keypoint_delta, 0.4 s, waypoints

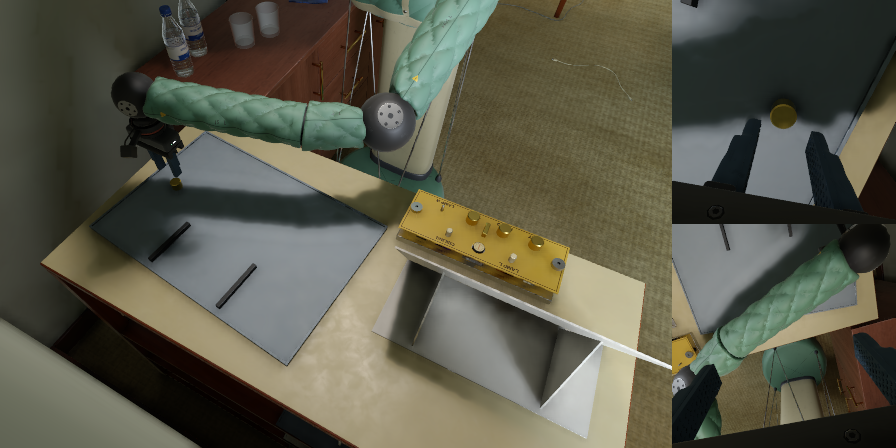R -223 296 665, 0 100 0, -85 0 53, 110. L -392 763 699, 0 100 -1, -88 0 47, 39. Camera 1660, 1 82 58, 100 -1 0

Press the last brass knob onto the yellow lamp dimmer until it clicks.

R500500500 L501553500499500499499500499
